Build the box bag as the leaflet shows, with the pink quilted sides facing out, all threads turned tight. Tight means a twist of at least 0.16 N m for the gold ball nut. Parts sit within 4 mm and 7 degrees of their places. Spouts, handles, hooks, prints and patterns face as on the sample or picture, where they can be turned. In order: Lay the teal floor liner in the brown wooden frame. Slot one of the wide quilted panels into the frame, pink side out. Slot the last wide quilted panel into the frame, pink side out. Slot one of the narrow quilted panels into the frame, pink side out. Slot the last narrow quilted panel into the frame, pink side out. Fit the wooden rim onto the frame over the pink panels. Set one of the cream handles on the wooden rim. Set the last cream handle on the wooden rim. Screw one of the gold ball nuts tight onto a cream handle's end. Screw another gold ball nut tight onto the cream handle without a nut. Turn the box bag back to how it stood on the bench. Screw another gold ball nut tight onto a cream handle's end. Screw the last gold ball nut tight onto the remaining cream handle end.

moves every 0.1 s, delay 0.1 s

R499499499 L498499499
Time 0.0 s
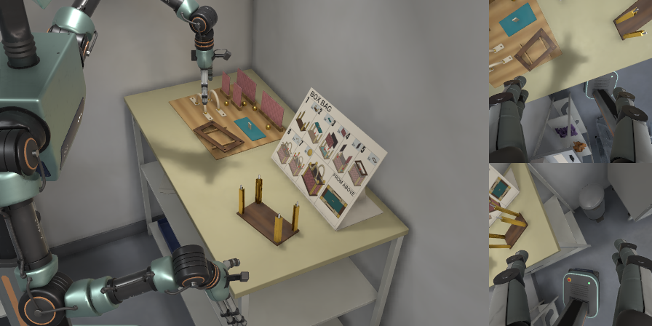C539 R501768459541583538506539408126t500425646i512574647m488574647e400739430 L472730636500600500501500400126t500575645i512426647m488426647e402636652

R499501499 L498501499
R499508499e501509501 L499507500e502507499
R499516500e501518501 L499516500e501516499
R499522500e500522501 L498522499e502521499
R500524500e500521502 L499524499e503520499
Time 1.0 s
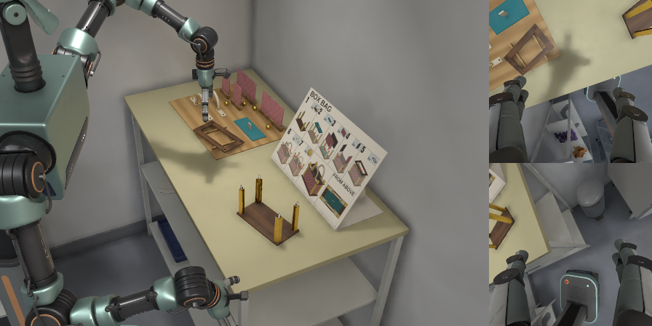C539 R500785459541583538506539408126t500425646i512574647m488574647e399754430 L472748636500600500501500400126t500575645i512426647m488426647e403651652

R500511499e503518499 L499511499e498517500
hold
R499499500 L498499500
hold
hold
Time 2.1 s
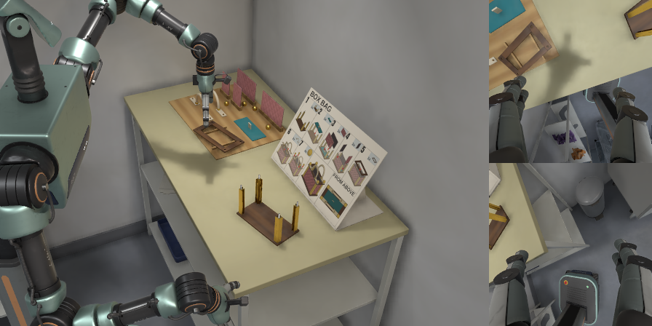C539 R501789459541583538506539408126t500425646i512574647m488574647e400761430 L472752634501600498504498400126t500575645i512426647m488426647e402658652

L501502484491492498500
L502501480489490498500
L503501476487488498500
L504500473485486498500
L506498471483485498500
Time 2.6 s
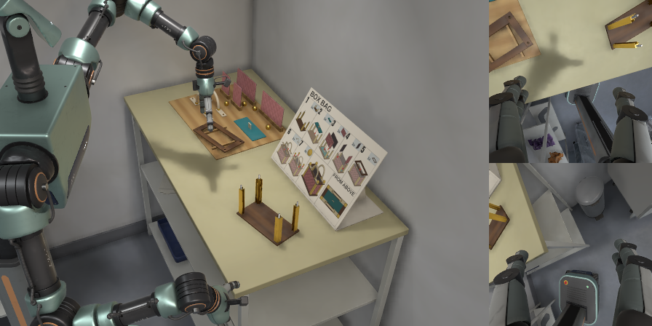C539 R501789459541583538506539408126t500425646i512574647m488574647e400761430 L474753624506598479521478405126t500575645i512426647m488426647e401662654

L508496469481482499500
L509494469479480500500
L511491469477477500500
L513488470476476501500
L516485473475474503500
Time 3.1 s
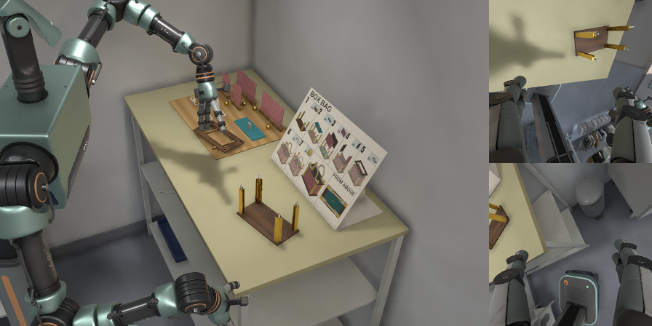C539 R501789459541583538506539408126t500425646i512574647m488574647e400761430 L480751608518586452549449429126t500575645i512426647m488426647e399667656

L518482476473472504500
L520481480472471506500
L521480486471471507500
L522480492470470509500
L521481497468469512500
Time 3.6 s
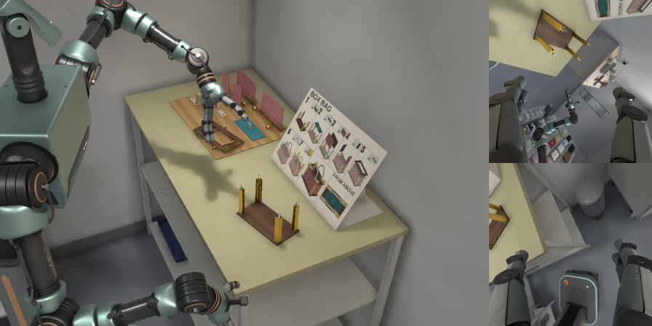C539 R501789459541583538506539408126t500425646i512574647m488574647e400761430 L491741596543558431576435494126t500575645i512426647m488426647e396675658

L521484503467468514500
L521487509466468515500e492520503
L519492514467469516500e493517502
L516497517467470518500e493517501
L512500518469472518500e495515501
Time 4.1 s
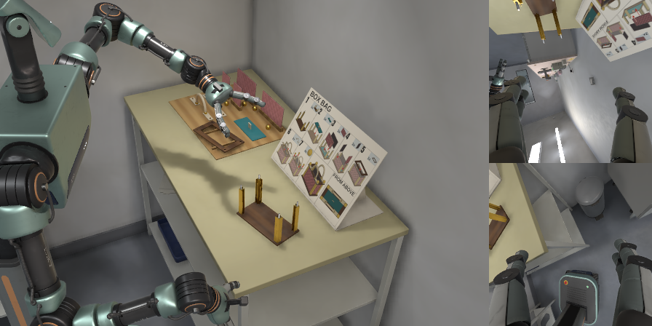C539 R501789459541583538506539408126t500425646i512574647m488574647e400761430 L505733601574531440566483573126t500575645i512426647m488426647e391687659

L509503517471474518500
L505506515475478517500
L503509514477479518500
L500511513479480519500e500503500
L497514513477479521500e499505500
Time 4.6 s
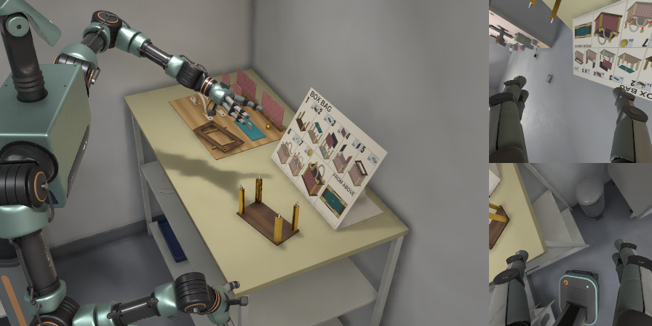C539 R500789459541583538506539408126t500425646i512574647m488574647e400761430 L510736609585533459529536589126t500575645i512426647m488426647e390691660

L493519515474475525500e498510500
L490523516474473526500e496515499
L487524515474472526500e495518499
L485522512476473524500e495519497
L482521509477474523500e497520498
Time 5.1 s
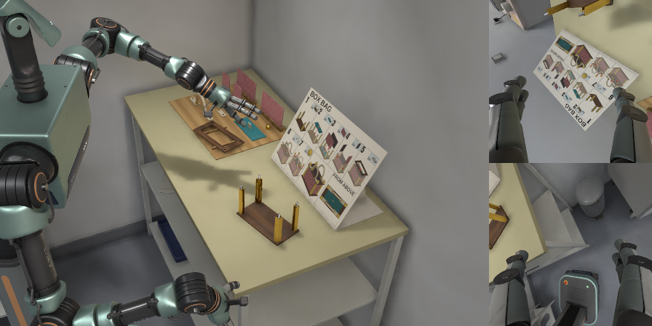C539 R500789459541583538506539408126t500425646i512574647m488574647e400761430 L507748618580556478467572561126t500575645i512426647m488426647e388697659

R499499499 L480520504479476521500e498520497
L479519501480476521500e497522496
L478517498482478521500
L477514495483479520500
L477511493485482519500
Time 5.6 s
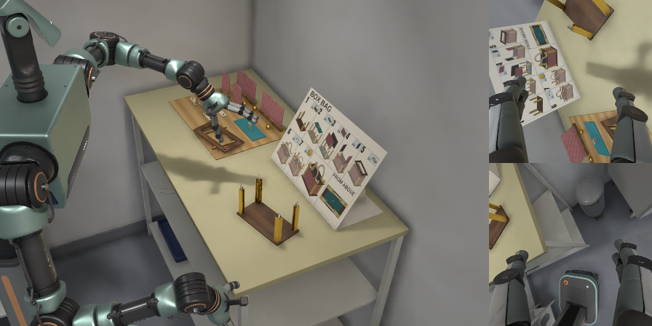C539 R500789459541583538506539408126t500425646i512574647m488574647e400761430 L497760620561578483422562506126t500575645i512426647m488426647e387708657

L477510491486483518500
L479507490488485517500
L479506489490486516500
L480504490491488514500
L482502490493490513500
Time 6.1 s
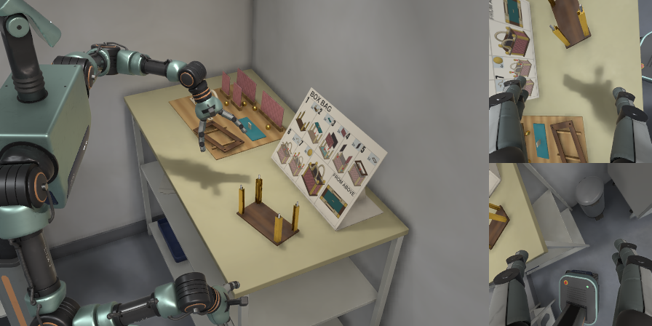C539 R501789459541583538506539408126t500425646i512574647m488574647e400761430 L484766614537590478410528465126t500575645i512426647m488426647e388716655

L483501491494492513500
L485501492494493511500
L487500493495494509500
L489499494497495507500
L492499495498496505500
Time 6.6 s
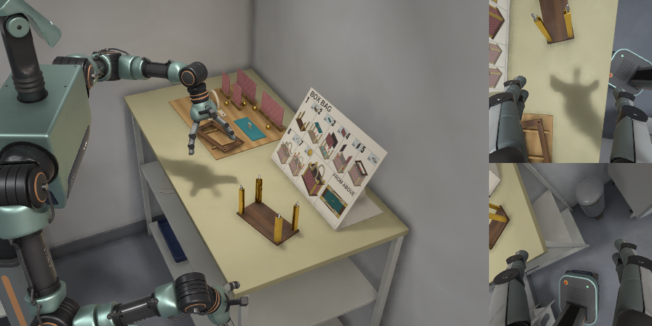C539 R501789459541583538506539408126t500425646i512574647m488574647e400761430 L476767610522593472413505451126t500575645i512426647m488426647e389721653

L494499497499498504500
L496499498499499502500
hold
hold
hold
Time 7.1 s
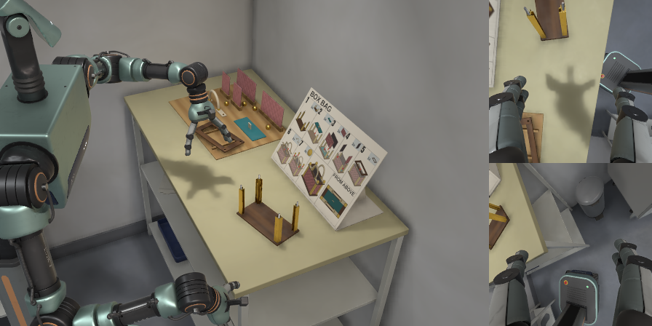C539 R500789459541583538506539408126t500425646i512574647m488574647e400761430 L474767609518594471415500448126t500575645i512426647m488426647e389722652

hold
hold
L497498500
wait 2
L499499499
hold
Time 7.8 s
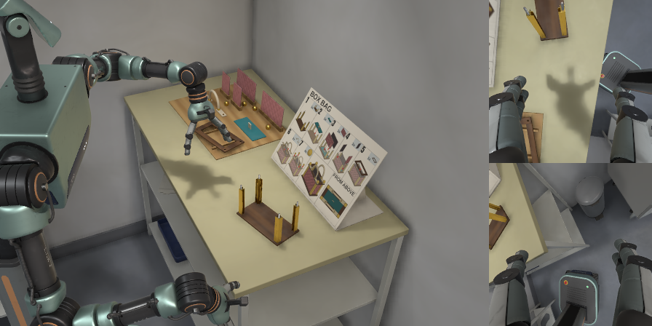C539 R500789459541583538506539408126t500425646i512574647m488574647e400761430 L474767609518594471415500448126t500575645i512426647m488426647e389720653

R499499500
R495496502499498498500
R491492505498495495500
R486486509497491492500
R482483512496488490500
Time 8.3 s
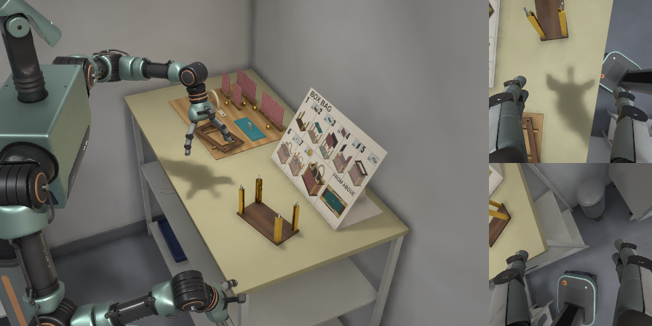C539 R498787460543582538512536408126t500425646i512574647m488574647e396761429 L474767609518594471415500448126t500575645i512426647m488426647e389721653

R480482513496487488500
R481482513497487488500
R481482513498487488500
R481482513498487488500
R482483513499487488500
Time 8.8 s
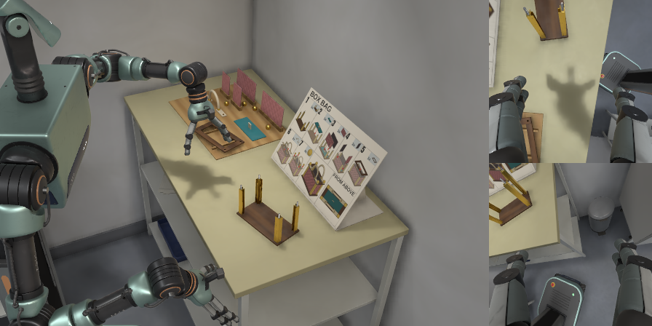C539 R489778468550574544541525412126t500425646i512574647m488574647e385759423 L474767609518594471415500448126t500575645i512426647m488426647e389721653

R482483513500487488500
R482482514500487488500
R482483513501486488500
R482483513501486488500
R483483513502487489500
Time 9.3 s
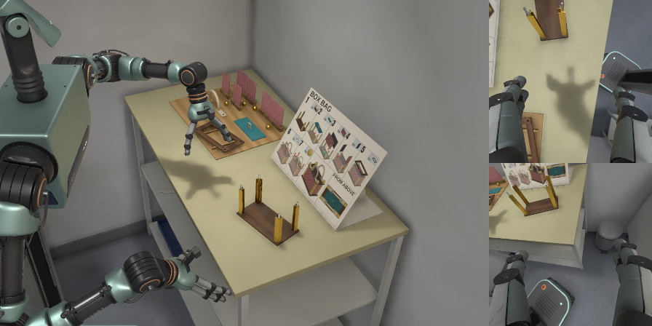C539 R480769475553564555563513424126t500425646i512574647m488574647e378754415 L474767609518594471415500448126t500575645i512426647m488426647e389721652

R484483513503487489500
R484484513503487489500
R487488510502489491500
R491491506502492494500
R495495503
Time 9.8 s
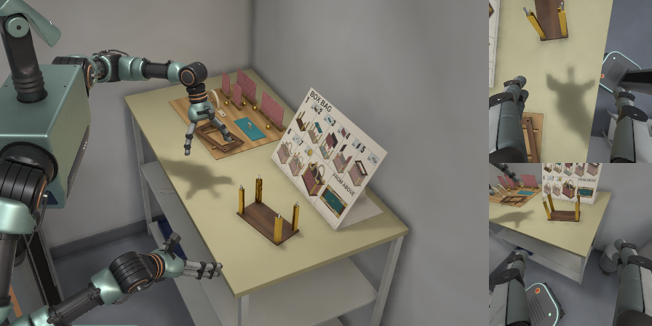C539 R472761482550552569580501440126t500425646i512574647m488574647e374745405 L474767609518594471415500448126t500575645i512426647m488426647e389721652

hold
hold
hold
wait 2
R498499499
hold
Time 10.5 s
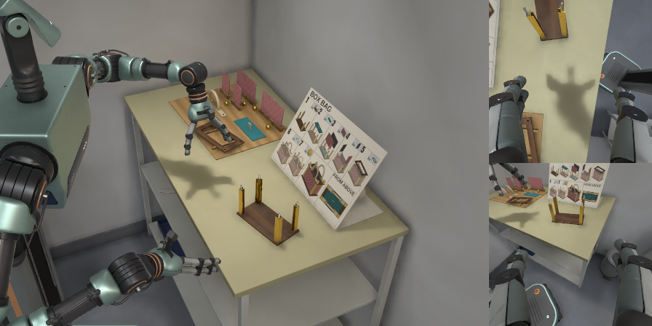C539 R471760483549550571582500443126t500425646i512574647m488574647e374743403 L474767609518594471415500448126t500575645i512426647m488426647e389721652

hold
R498499500
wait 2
B502508499
B505521497
B509536495
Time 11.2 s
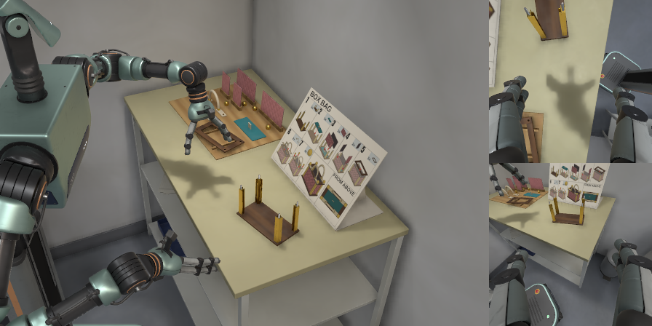C539 R471760484549549572582501443126t500425646i512574647m488574647e374743407 L475766610518594471414501448126t500575645i512426647m488426647e390721656

B511547493
B513555492
B514559492
B513556493
B512549493
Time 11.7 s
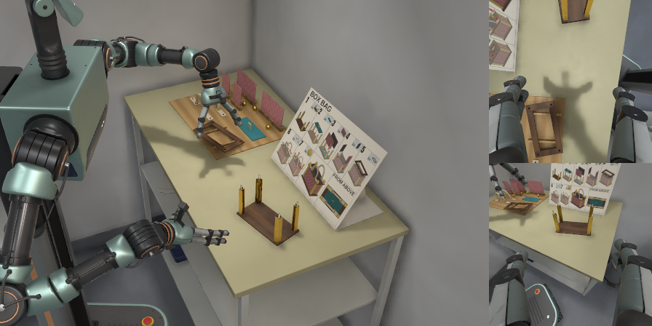C539 R477759513551550570581500441126t500425646i512574647m488574647e377743435 L484768639517594470413500451126t500575645i512426647m488426647e401721684

B510540494
B507526496
B502511499
hold
L497496495501500500500
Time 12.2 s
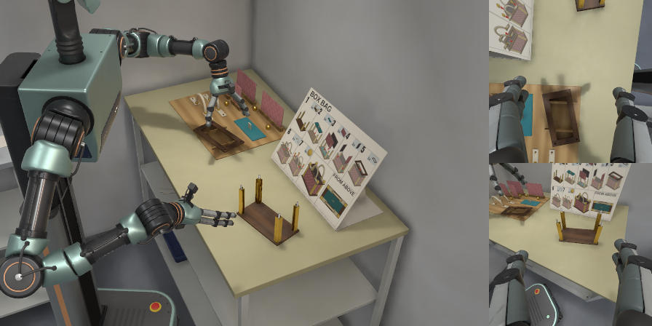C539 R480760524552550569580500440126t500425646i512574647m488574647e379742446 L489767649517594470412500452126t500575645i512426647m488426647e405721696

hold
hold
hold
hold
hold
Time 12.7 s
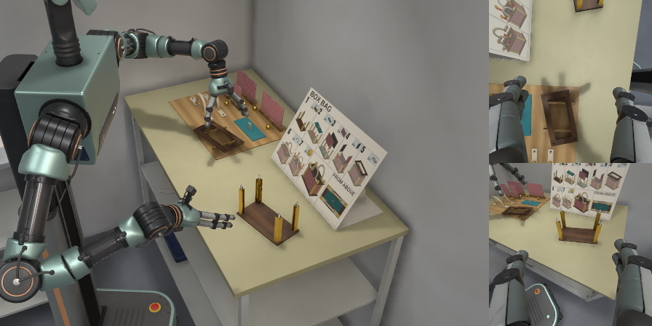C539 R480760523552550569580500440126t500425646i512574647m488574647e379743447 L488767649516594470412500452126t500575645i512426647m488426647e405722695

hold
hold
L501502504t500497500i500503500m500503500
L505507512t500488500i500512500m500512500
L510513523t500488500i500512500m500512500
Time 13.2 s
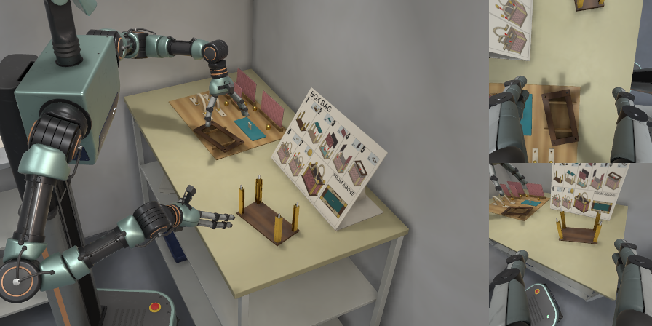C539 R479760523552550569580500440126t500425646i512574647m488574647e379743447 L489768650517594470412500452126t500573646i512428647m488428647e405722695

L514519532t500490500i500511500m500511500
L516523538t500493500i500511500m500511500
L518525542t500494500i500511500m500511500
L519525543t500494500i500511500m500511500
L518526543t500494500i500511500m500511500
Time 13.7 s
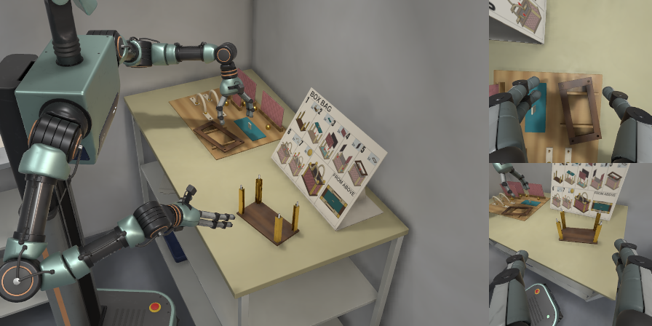C539 R480760523552550569580500440126t500425646i512574647m488574647e379743447 L498779669516594469412499452093t500558646i512447647m488447647e408729691

L518527544t500493500i500511500m500511500
L518525543t500492500i500511500m500511500
L517524540t500491500i500512500m500512500
L514521535t500491500i500512500m500512500
L510515526t500491500i500512500m500512500
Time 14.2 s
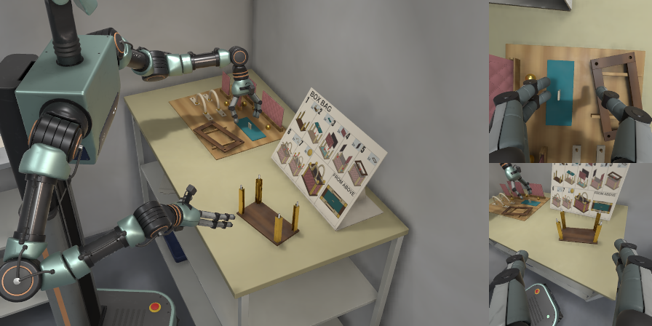C539 R480760523552550569580500440126t500425646i512574647m488574647e379743447 L508795693516594469412499452063t500545646i512466647m488466647e425736681

L505508516t500491500i500513500m500513500
L502503508t500489500i500512500m500512500
Lt500488500i500506500m500506500
Lt500487499i500504499m500504499
Lt500487499
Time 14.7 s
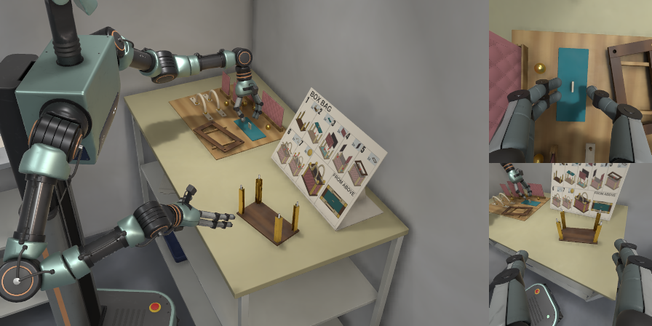C539 R480760523552550569580500440126t500425646i512574647m488574647e379743447 L510797697517594470412500452035t500531646i512479647m488479647e430735679

Lt500493498i500508498m500508498
Lt500497500i500501500m500501500
L499498500t500494498i500504499m500504499
Lt500485495i500509497m500509497
L500498500t500499500i500501500m500501500
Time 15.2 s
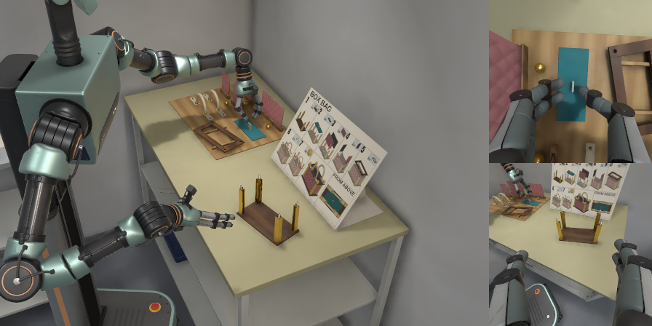C539 R480760523552550569580500440126t500425646i512574647m488574647e379743447 L510797698517594470412500452018t500519644i512484646m488484646e430735679

Lt500504502i500496501m500496501
Li500493502m500493502
hold
L498501498
L497505496
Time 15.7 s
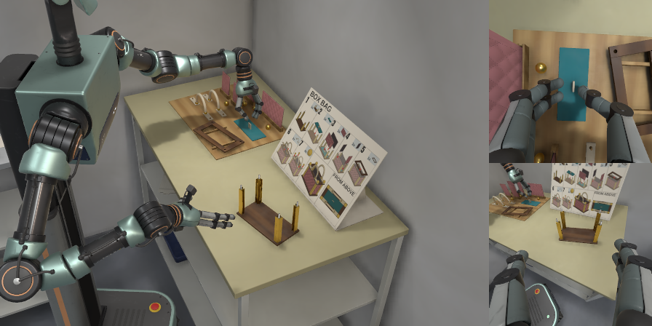C539 R480760523552550569580500440126t500425646i512574647m488574647e379743447 L510797698517594470412500452021t500520645i512482646m488482646e430735679

L497510496500499500500
L498514497
L499515498
L499512498
L499508499
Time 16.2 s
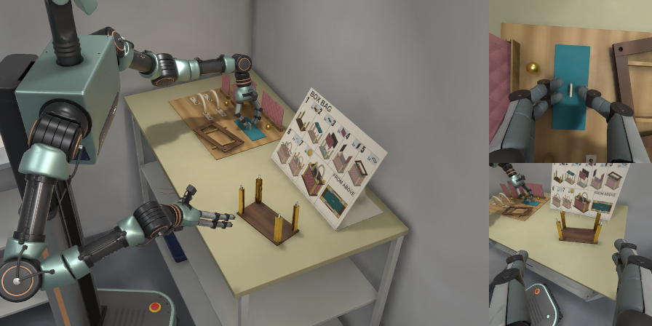C539 R480760523552550569580500440126t500425646i512574647m488574647e379743447 L510805696517594470413500451022t500520645i512481646m488481646e430737677

hold
hold
hold
Lt500496500i500504500m500504500
hold
Lt500496500i500504500m500504500
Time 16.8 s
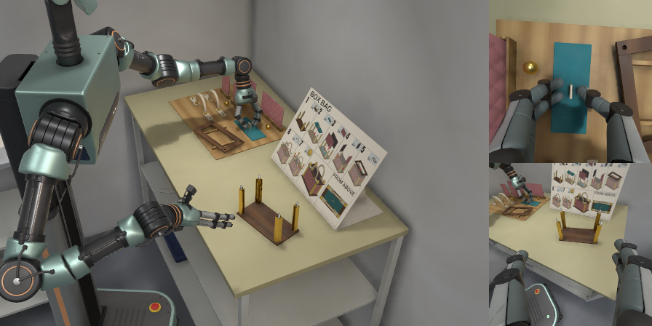C539 R480760523552550569580500440126t500425646i512574647m488574647e379743447 L510806696517594470413500451018t500518645i512483646m488483646e431737677

Lt500496500i500504500m500504500
Lt500496500i500504500m500504500
Lt500496500i500504500m500504500
Lt500496500i500504500m500504500
Lt500496500i500504500m500504500
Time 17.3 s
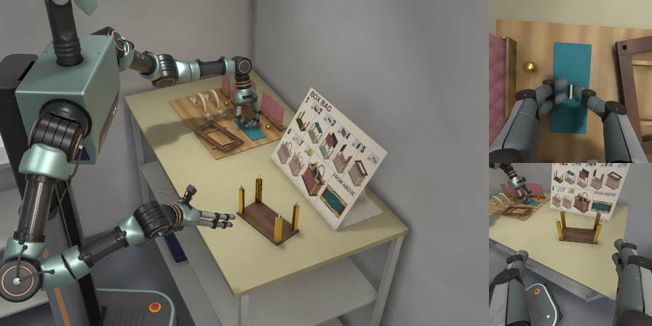C539 R480760523552550569580500440126t500425646i512574647m488574647e379743447 L510806696517594470413500451007t500512645i512488646m488488646e431737677

Lt500496500i500504500m500504500
Lt500496500i500504500m500505500
Lt500499500i500501500m500501500
Lt500497499i500502499m500502499
Lt500494497i500505498m500504498
Lt500491496i500506497m500506497
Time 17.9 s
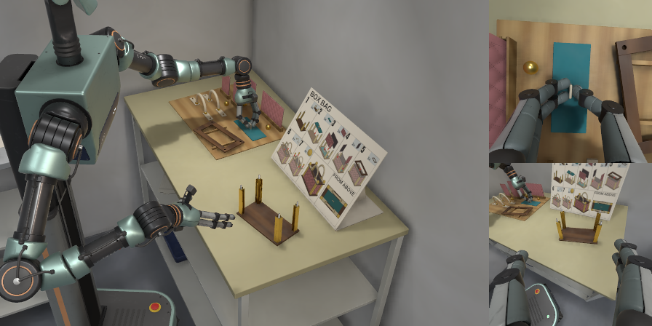C539 R480760523552550569580500440126t500425646i512574647m488574647e379743447 L510806696517594470413500451001t500509646i512491647m488491647e431737677

Lt500492496
Lt500492496i500507497m500507497
L499497500
L499493500
L499487500
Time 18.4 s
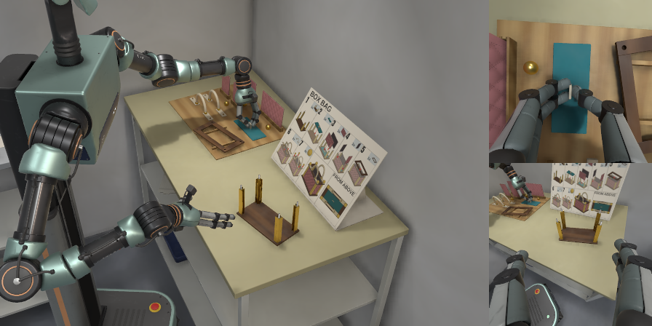C539 R480760523552550569580500440126t500425646i512574647m488574647e379743447 L510805696517594470413500451000t500508645i512492646m488492646e431737677

L498481499
L499475499
L499472499
L499476500
L499482500
